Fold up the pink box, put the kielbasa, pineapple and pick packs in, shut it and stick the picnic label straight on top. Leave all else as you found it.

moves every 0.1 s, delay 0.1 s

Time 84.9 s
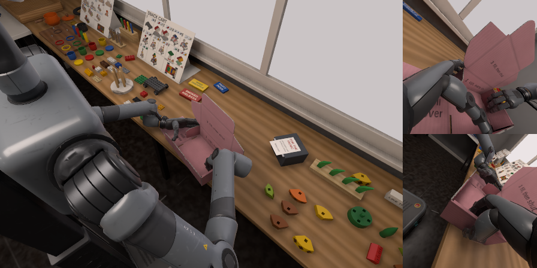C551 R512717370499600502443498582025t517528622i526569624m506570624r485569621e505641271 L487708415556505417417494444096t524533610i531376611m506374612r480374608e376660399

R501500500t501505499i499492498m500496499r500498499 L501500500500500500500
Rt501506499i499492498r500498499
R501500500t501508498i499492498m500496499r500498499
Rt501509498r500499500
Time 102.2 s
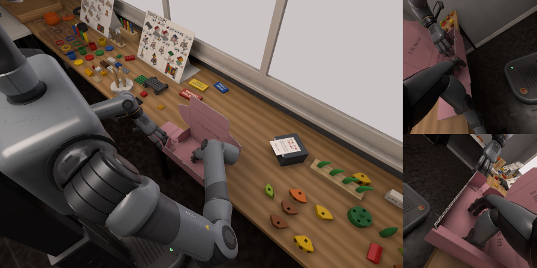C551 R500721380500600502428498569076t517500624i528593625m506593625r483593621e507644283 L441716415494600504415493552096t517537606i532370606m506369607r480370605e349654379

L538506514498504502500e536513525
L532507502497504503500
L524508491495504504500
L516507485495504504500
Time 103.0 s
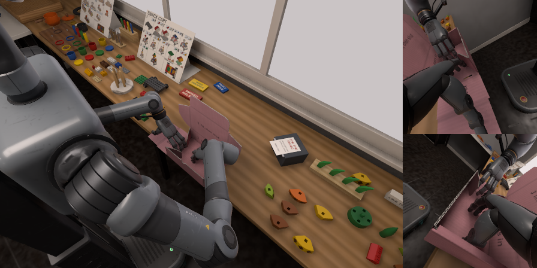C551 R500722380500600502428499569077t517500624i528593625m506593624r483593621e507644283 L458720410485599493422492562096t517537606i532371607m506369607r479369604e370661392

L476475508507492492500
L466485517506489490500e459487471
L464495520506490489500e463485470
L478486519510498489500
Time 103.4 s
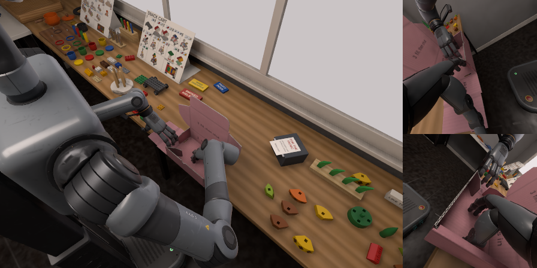C551 R500722380500600502428498569076t516501624i528593625m506593625r483593621e507644283 L447714413497600499414498551096t517537606i532369606m506369607r479369604e357657383

Rm500501501 L496472518514506491500i500501500
Rt501500500 L510472520516509492500
L519480525516508491500
L526488530513506492500e512506516
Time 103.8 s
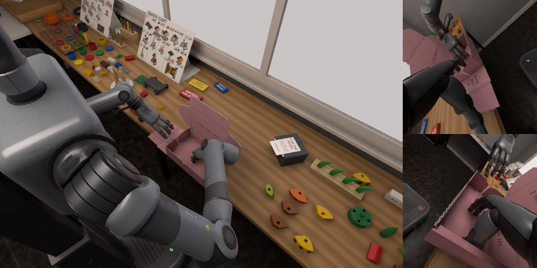C551 R500722380500600502428498569076t516501624i528593625m506593625r483593621e507644283 L447703422513597519418500557096t517537606i532370606m506369607r479369604e349653381

L530494532510504494500e519509519
L528497529506502496500e521509520
L523499524
L519500521
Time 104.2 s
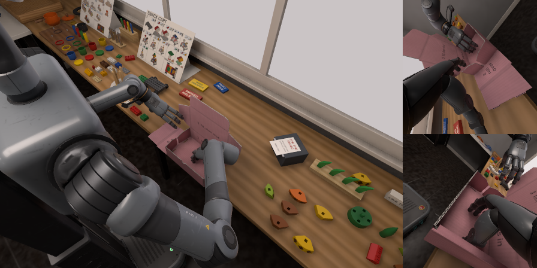C551 R500722380500600502428498569076t517501624i528593625m506593625r483593621e507644283 L459700435522593530421499561096t517537606i532370606m506369607r479369604e356656389

Rt500499499 L516500518
L510500511500499500500
L500501501
L482503486499498499500
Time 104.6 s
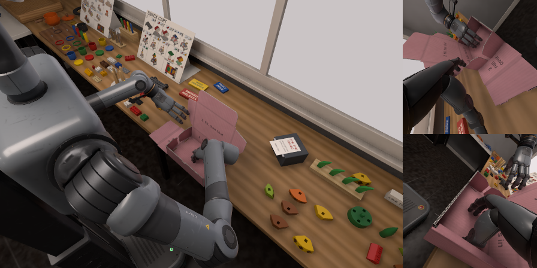C551 R501722380500600502428498569074t517502623i528593625m506593625r483593621e507644283 L464700441522593530421499561096t517537606i532370606m506369607r479369603e362657396

Rt499497500 L466506474498497498500r500501501e468492465
L460508469498497498500e465488458
Rt499497500 L462511469498496497500e467484458
Rt499497500m500501500 L464517470497496496500e470481459
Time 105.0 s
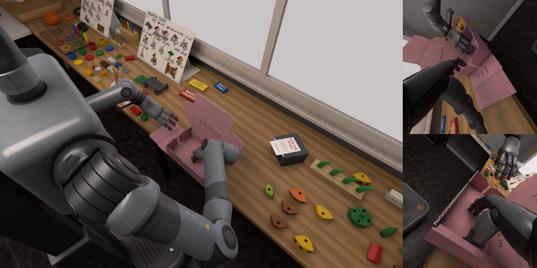C551 R501722380500600502428498570075t517501623i528593625m506593625r483593621e507644283 L450703430524593529419503558096t517537606i532370606m506369607r480369604e351654383

L465522470496495496500e474479461
L468526471495494496500e480479465
L471530472495494495500e485481471
L474534472495494494500e489484476
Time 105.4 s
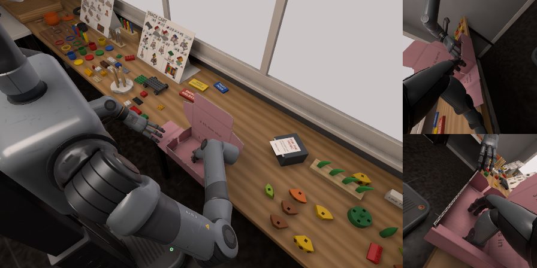C551 R501722380500600502428499570076t517500624i528593625m506593624r483593621e507644283 L436711419528593526415511552096t517537606i532370606m506369607r480370604e339645366

Rm500500501 L478536472494493494500e494489481
L482540473493492493500e500495486
L488542477493492492500e506503491
Rm500500502 L494546484494492493500e515512498
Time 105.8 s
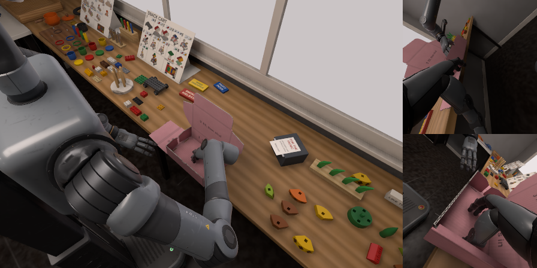C551 R501722380500600502428499570077t517500624i528593625m506593624r483593621e507644283 L427727406535592520412524541096t517537606i532370606m506369607r480370604e336640357

L499544490495494494500e520517502
Rt500499499 L501527495497497497500
hold
L501500500
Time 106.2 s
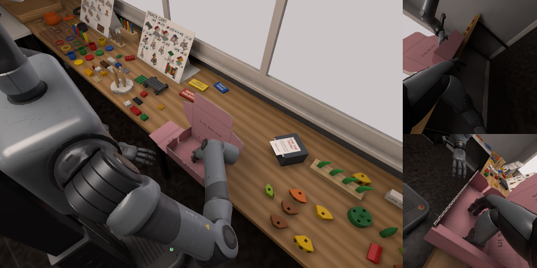C551 R500722380500600502428498570076t517501624i528593625m506593625r483593621e507644283 L426744401541589517411535531096t517537606i532370606m506369607r480370604e343646357

hold
hold
L502500503
Rt499497500 L510503513500501500500
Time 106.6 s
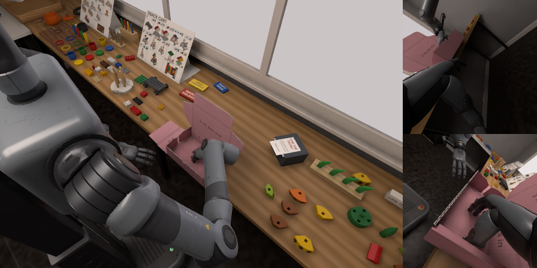C551 R500722380500600502428498570075t517501623i528593625m506593625r483593621e507644283 L426744401541590517411535531096t517537606i532370606m506369607r480370604e343646357

L518506524499502500500
L519503523499502500500
L514499516
Rm500501501 L508492508
